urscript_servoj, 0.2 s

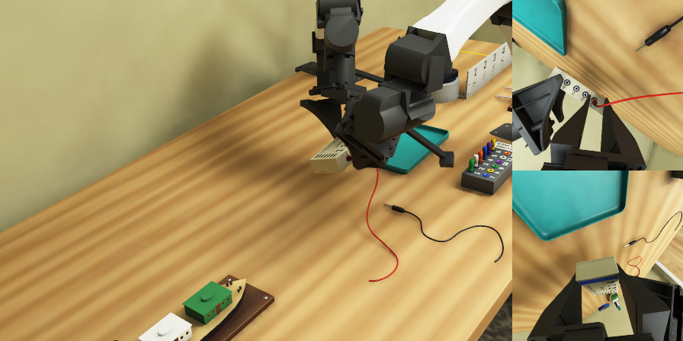R joints 48 37 70 40 93 40, 404 113 77, 40 38 -83, -20 93 32, 60. L joints 0 33 78 64 39 -53, 465 188 85, 5 -78 -62, 84 37 -40, 24. Camera 1193 852 629, -52 -70 -49, -77 63 -8
servoj([0.8379, 0.6450, 1.2246, 0.6900, 1.6167, 0.6911]) # right
rq_move(52) # right
servoj([0.0026, 0.5771, 1.3628, 1.1175, 0.6728, -0.9337]) # left
rq_move(173) # left

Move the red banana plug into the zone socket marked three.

rq_move(86) # right
servoj([0.0029, 0.5747, 1.3667, 1.1152, 0.6709, -0.9312]) # left
